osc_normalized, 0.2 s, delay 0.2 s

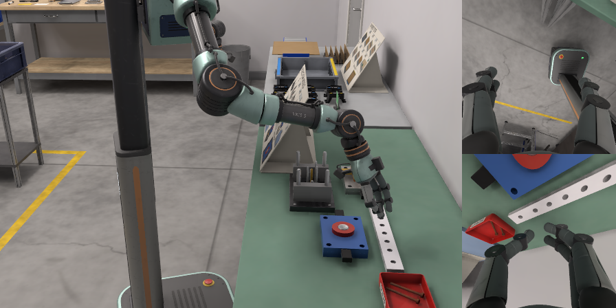R 452 -634 118, 33 -32 -89, 70 71 0, 15, tips 0 -16 146, 12 16 147, -12 15 147. L 254 369 155, 0 0 -100, 0 -100 0, 126, tips 0 75 145, 12 -74 147, -12 -74 147. Base. Camera -177 -1666 783, 21 89 -40, 97 -24 -2

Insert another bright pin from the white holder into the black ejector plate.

[0.122, 0.256, 0.005, 0.119, 0.086, 0.035, 0.76, 0.000, 0.000, 0.000, 0.000, 0.000, 0.000, 0.000, 0.000, 0.000, 0.000, 0.000, 0.000, 0.000, 0.000, 0.000, -1.00, 0.000, 0.000, 0.000, 0.000, 0.000, 0.000, 0.000, 0.000, 0.000, 0.000, 0.000, 0.000]
